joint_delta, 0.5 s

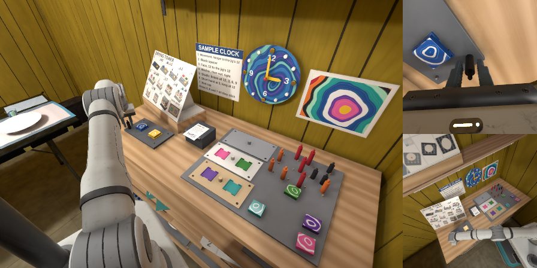R joints -72 71 43 0 55 -2, 303 748 48, 6 18 -98, -96 28 0, 26. Torso joints 557. Camera 114 -206 660, 46 63 -63, 79 -61 -4

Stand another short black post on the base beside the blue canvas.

R512421563503517486504
